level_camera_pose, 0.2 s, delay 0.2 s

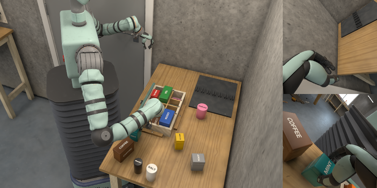R -24 1071 903, 0 100 0, -93 0 37, 41, tips 13 11 104, 18 64 106, 3 64 106. L 47 949 1479, 0 100 0, -97 0 -25, 13, tips 13 -26 105, 18 -52 106, 3 -52 105. Base. Camera 1136, 0 68 74, 100 -1 0
R494768476500600500407500537041t500500500i500500500m500500500 L512737620500600500403500475013t500500500i500500500m500500500 B500500500

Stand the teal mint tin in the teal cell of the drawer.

R495752476500600500407500537027t501515498i500491499m500494499 L512737620500600500403500475014i500501500
